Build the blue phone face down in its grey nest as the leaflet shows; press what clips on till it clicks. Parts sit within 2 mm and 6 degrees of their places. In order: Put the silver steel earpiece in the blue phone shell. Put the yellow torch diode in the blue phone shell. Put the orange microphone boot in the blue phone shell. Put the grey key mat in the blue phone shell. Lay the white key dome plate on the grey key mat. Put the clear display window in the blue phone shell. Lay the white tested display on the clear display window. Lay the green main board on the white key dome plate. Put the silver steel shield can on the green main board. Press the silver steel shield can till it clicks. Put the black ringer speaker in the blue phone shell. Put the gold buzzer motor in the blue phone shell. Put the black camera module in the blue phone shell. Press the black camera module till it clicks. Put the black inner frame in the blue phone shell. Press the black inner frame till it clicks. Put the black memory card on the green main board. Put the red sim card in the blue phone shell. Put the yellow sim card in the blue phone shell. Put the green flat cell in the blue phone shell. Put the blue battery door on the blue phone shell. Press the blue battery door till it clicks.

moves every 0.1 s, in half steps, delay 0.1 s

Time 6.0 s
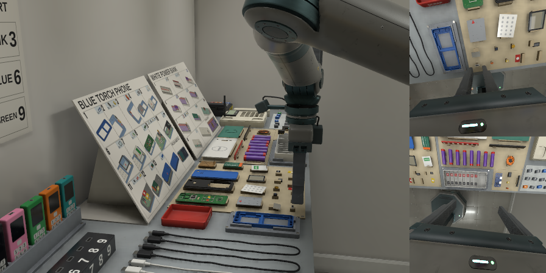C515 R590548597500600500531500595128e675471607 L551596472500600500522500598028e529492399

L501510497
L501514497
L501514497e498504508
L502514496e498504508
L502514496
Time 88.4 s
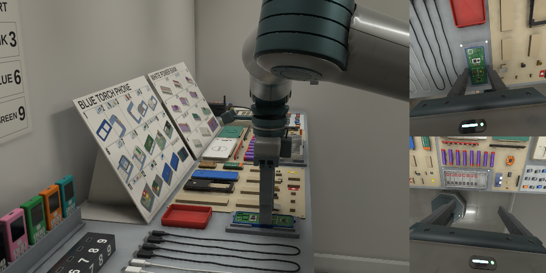C515 R590548596500600500531500595128e675471607 L532598456500600500521500598053e530503376

L511504496
L507506496
L503508498
L502506499
L502506499
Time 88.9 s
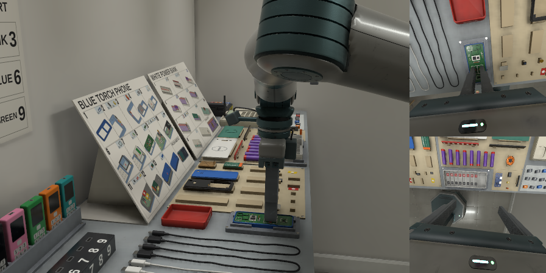C515 R590548596500600500531500595128e675471607 L534599456499600500521500598014e529503376

L501506497
L501498497
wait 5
L502498499
L502494499
L502490499
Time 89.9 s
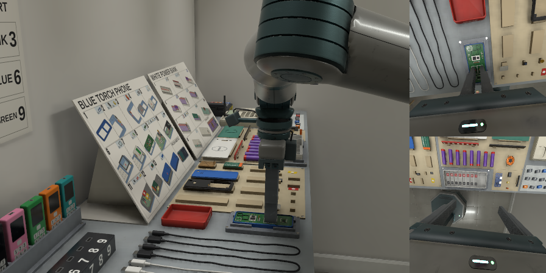C515 R590548596500600500531500595128e675471607 L534600456499600500521500598014e529504376

L502482499
L503474501
L508466518
L517464541500500500526
L526474573e486478580
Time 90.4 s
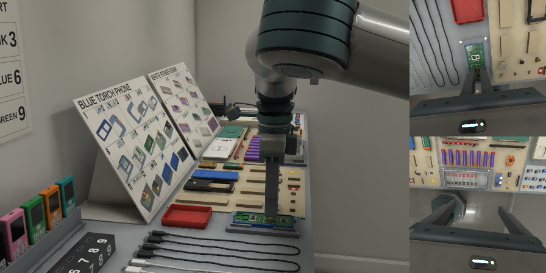C515 R590548596500600500531500595128e675471607 L534596456499600500521500598014e530502376

L533490594e481484603
L531508590e481496603
L527522570e484508583
L519528540502500499500e488516551
L510526517
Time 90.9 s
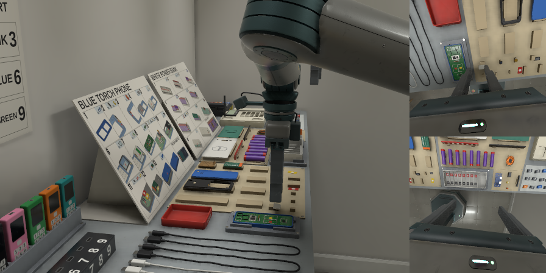C515 R590548597500600500531500595128e675471607 L539594471499600499521501598040e527499394

L505518504
hold
hold
hold
hold
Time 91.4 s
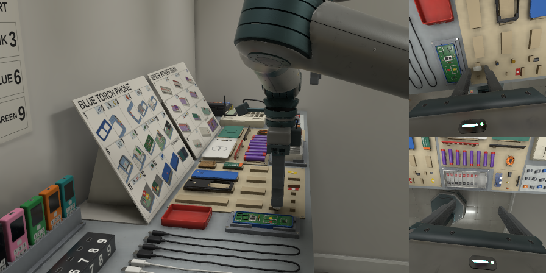C515 R590548596500600500531500595128e675471607 L541598475500600500521500598040e526501397

hold
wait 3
L501504497
L498510497
L498514497
L500514496500500500492
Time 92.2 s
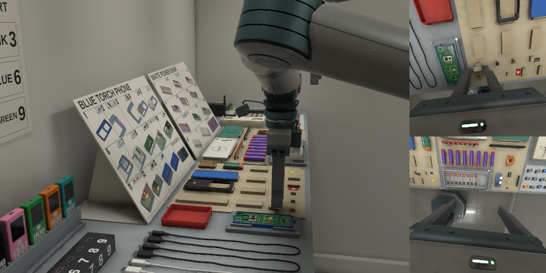C515 R590548597500600500531500595128e675471607 L541599475500600500521500598040e526501397

L501510497
hold
L502502499
hold
hold
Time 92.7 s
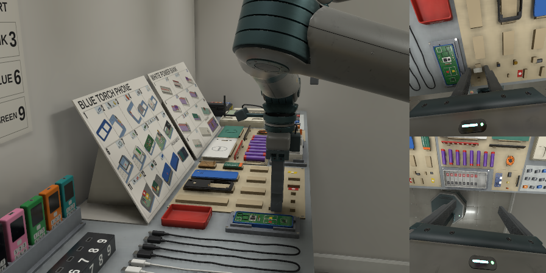C515 R590548597500600500531500595128e675471607 L541601475500600500521500598036e525503397

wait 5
L501498497500500500492
hold
hold
hold
hold
L501494497
L501486497
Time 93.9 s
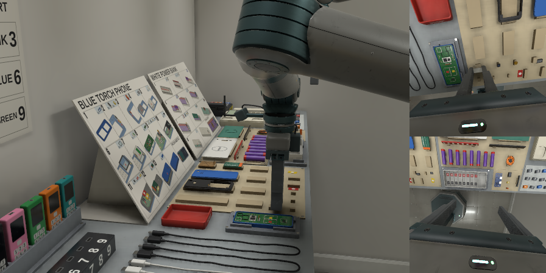C515 R590548597500600500531500595128e675471607 L540601475500600500521500598026e525503397

L503476498
L494466490
L479458471
L456460447e515486434
L432470422e518496407
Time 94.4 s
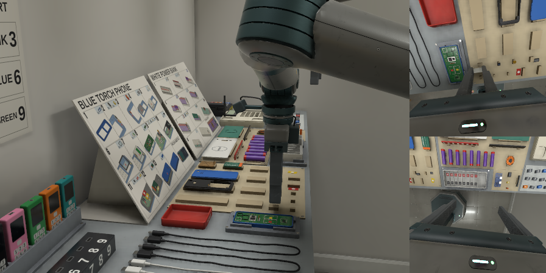C515 R590548597500600500531500595128e675471607 L539596473500600500521500598026e526501394

L426492411e517510409
L433512421
L454526444
L476530470
L490526487
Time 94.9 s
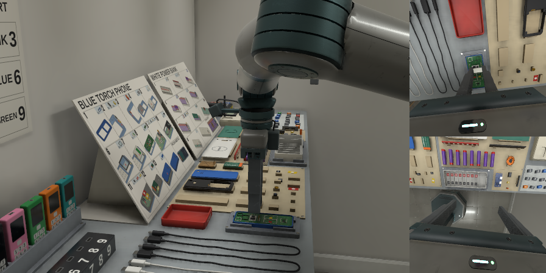C515 R590548596500600500531500595128e675471607 L526596458500600500521500598026e529502378

L497518495
L501510497
hold
hold
hold
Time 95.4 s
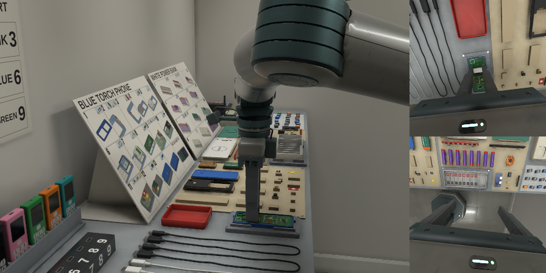C515 R590548596500600500531500595128e675471607 L525599457500600500521500598026e529505377

hold
hold
hold
hold
hold
L502500499500500500503
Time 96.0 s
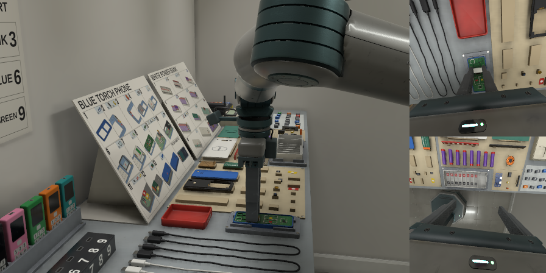C515 R590548596500600500531500595128e675471607 L525599457500600500521500598026e529505377

hold
L501498497
L501494497
L499492498
hold
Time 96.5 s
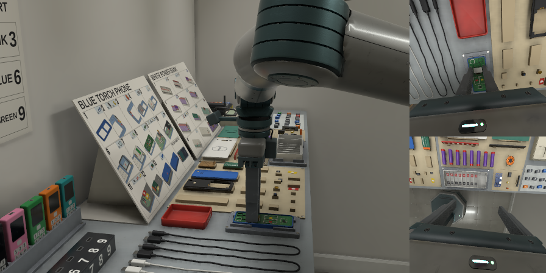C515 R590548597500600500531500595128e675471607 L525599457500600500521500598029e529505377

L499496498500500500479
L499496498
L499500498
L500504500
L502508499
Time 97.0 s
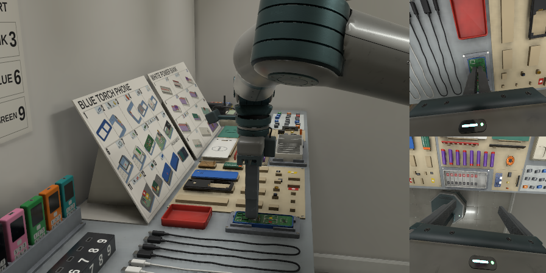C515 R590548596500600500531500595128e675471607 L524598457500600500521500598006e529504377

L502508499
L501508497
L501512497
L501514497
L501516497
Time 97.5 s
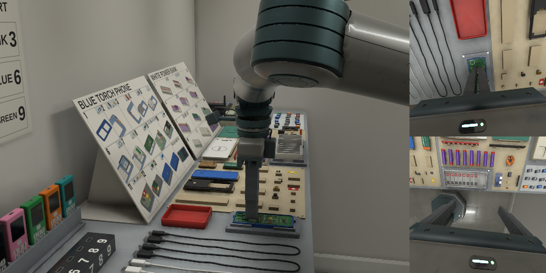C515 R591548596500600500531500595128e675471607 L524599458500600500521500598006e528505377

L501518497
L501520497
L501524497
L499500498
L501500497
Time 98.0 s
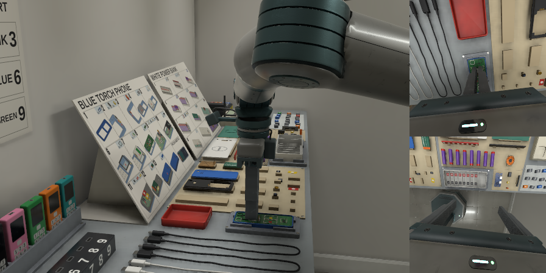C515 R591548596500600500531500595128e674471607 L524599458500600500521500598006e528505377

hold
hold
hold
hold
L503496498
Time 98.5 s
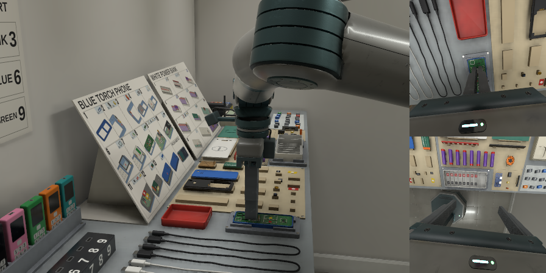C515 R590548597500600500531500595128e675471607 L524599458500600500521500598006e528506377

L503492498
L502482499
L502474499501498502500
L505470509501486502500
L511472519500470500526
L519476540500458500500
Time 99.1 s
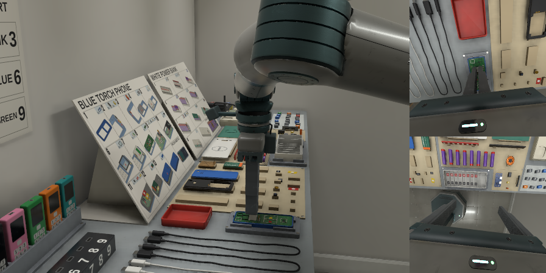C515 R590548596500600500531500595128e675471607 L524597458500600500521500598006e529504377

L523480556500452500500e492474562
L531484570500450500500e491472577
L534486575500450500500e493474583
L535490577500450500500e494480585
L534492579503450501500e496482585
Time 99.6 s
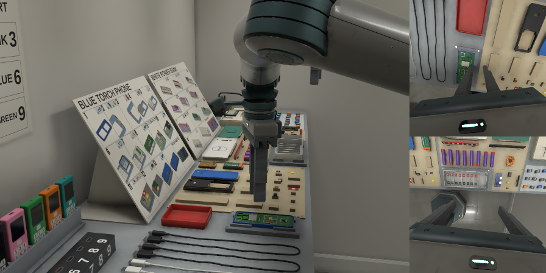C515 R590548597500600500531500595128e675471607 L529592469500600499487501599032e528498389

L534494579503450501500
L534496579502450499500
L536496578502450499500
L537498580500450500500
L535500581501450502500
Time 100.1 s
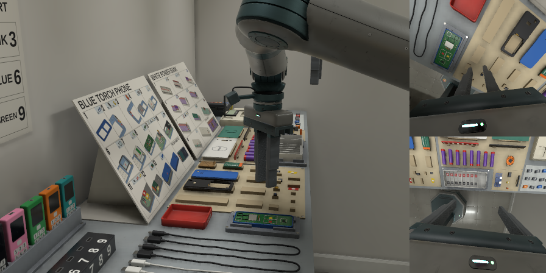C515 R590548597500600500531500595128e675471607 L536591486500600499453501588032e527495406

L535500581501450502500e512488592
L534502579503450501500e515490590
L536504578502450499500e519492588
L536506578502450499500
L533508578502452499500
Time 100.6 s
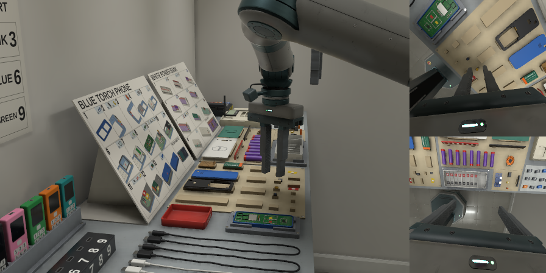C515 R590548597500600500531500595128e675471607 L543592503500600499425500566032e530492425

L531510574501452502500
L530512568501450502500
L524516553501450502500
L518518538503452501500
L511520519502466499500
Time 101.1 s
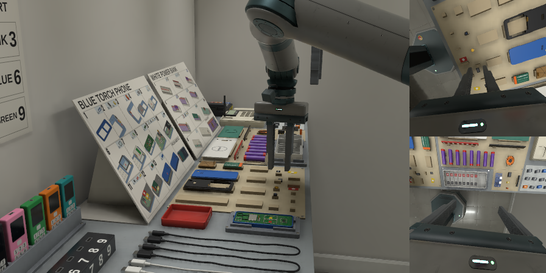C515 R590548597500600500531500595128e675471607 L549594518500600499407500536032e535492442

L507520508
L503514501
hold
hold
hold
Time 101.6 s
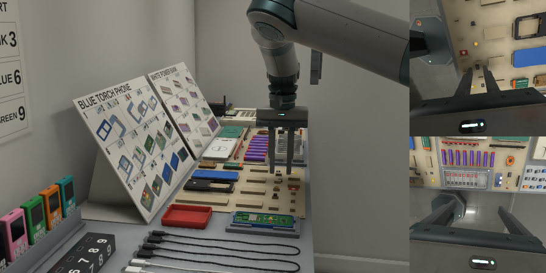C515 R590548596500600500531500595128e675471607 L550598521501600500402501522032e536494445

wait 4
L503502498501494502484
L504504500501490502500
L503510501
L502514499
L502518499500498500500e500510512
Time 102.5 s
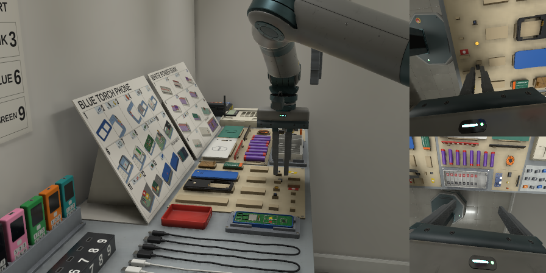C515 R590548597500600500531500595128e675471607 L551599521500600500402500518016e536494446

L501520497e499510510
L501516497
L501510497
hold
hold
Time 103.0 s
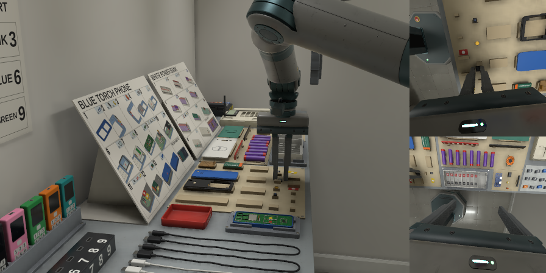C515 R590548597500600500531500595128e675471607 L551603521500600500401500517016e536495447

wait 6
L501498497500500500494
hold
hold
hold
hold
L501492497
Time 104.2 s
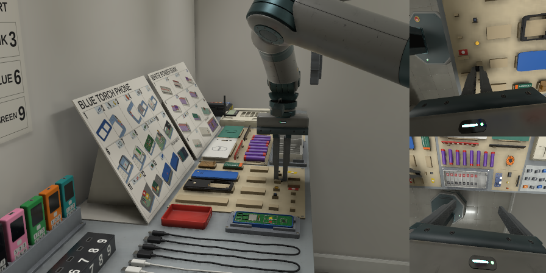C515 R590548597500600500531500595128e675471607 L551603521500600500401500517011e536495447

L501486497
L502476499
L496470486
L486464464
L472464435500502500500
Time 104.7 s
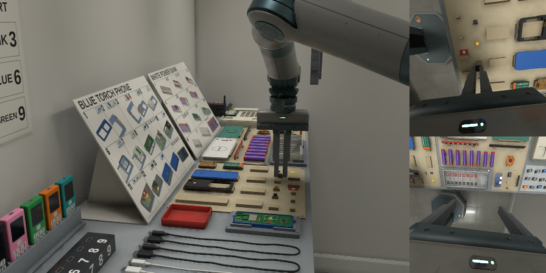C515 R590548597500600500531500595128e675471607 L550599520500600500401500517011e536494446

L459468408
L449474388e477480388
L445480377500502500500e478484379
L443484374e482490374
L443488374499504498500e485496375
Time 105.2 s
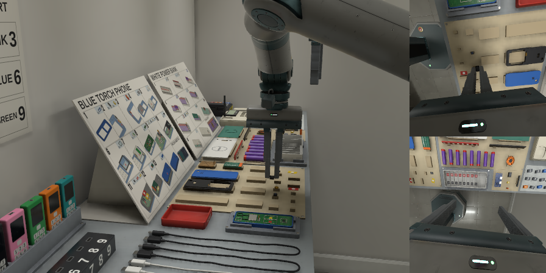C515 R590548596500600500531500595128e675471607 L541594501500600500402500518011e532489427

L443490374
L444494371
L442500372498502501500
L444504371498504501500
L450510386e508518394
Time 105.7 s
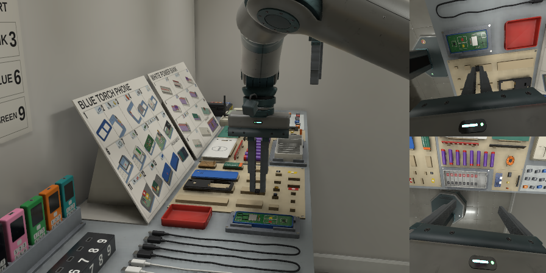C515 R590548597500600500531500595128e675471607 L529593475500600500402500520011e530489400

L459518406e507518417
L472524435
L483526463
L493524483
L499516494
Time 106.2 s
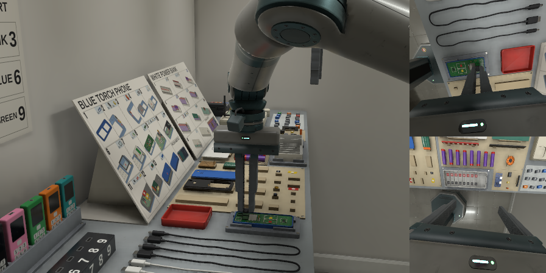C515 R590548596500600500531500595128e675471607 L522597460500600500402500522011e531493383

L501510497
hold
hold
hold
hold
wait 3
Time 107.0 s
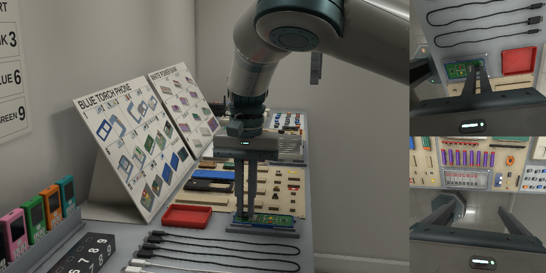C515 R590548597500600500531500595128e675471607 L521599460500600499402500521011e530494384

hold
hold
L502500496
hold
L502502496
L502504496
L502506496
L501508497
L501498497
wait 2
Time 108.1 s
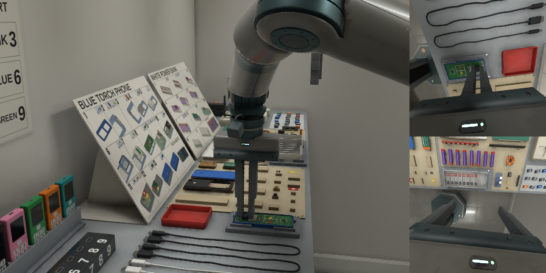C515 R590548597500600500531500595128e675471607 L522599459500600500402500521011e530495383

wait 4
L502500499
L502502499
hold
L502502499
hold
hold
hold
L501500497500500500504
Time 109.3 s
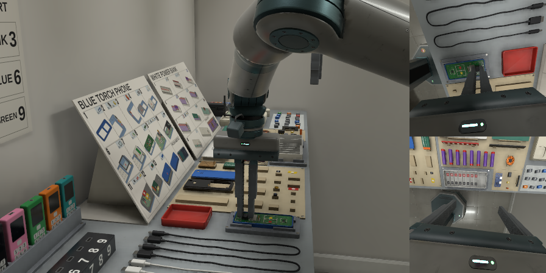C515 R590548596500600500531500595128e675471607 L522599459500600500402500521011e530495383

hold
hold
L503496498
L503490498
L502480499
L503472501500508500500
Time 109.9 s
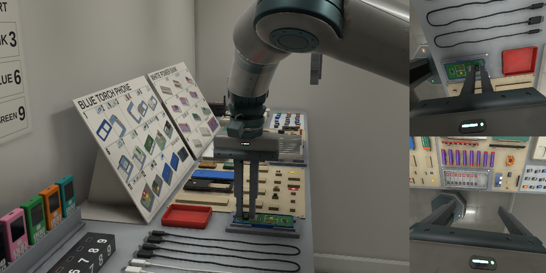C515 R590548597500600500531500595128e675471607 L522599459500600499402500521015e530495383

L506470506500522500500
L511474515502536499509
L515478526500546500500
L519482537500550500500
L525484548500550500500e492496546
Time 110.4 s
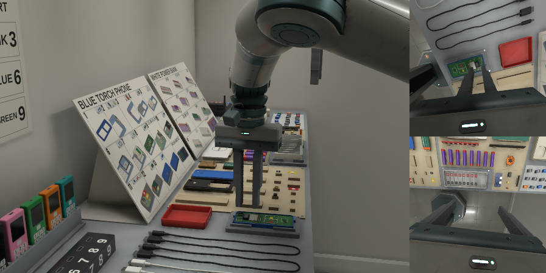C515 R590548596500600500531500595128e675471607 L523594462500600500407500537024e531493384

L528488553500550500500e492496551
L530490556500550500500e492498553
L532494555500550500500e491502556
L533494557502550499500e491504556
L531496558502550499500
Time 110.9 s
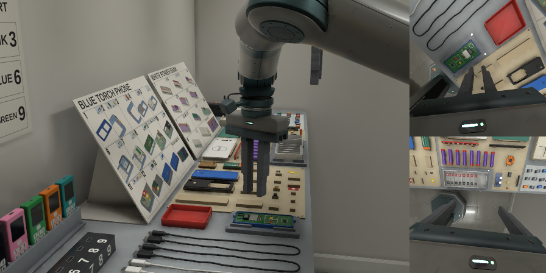C515 R590548597500600500531500595128e675471607 L528592473500600499426500568024e529492394

L531498558502550499500
L531500558500550500500
L531502558500548500500
L531502558501548502500
L532502555503550501500
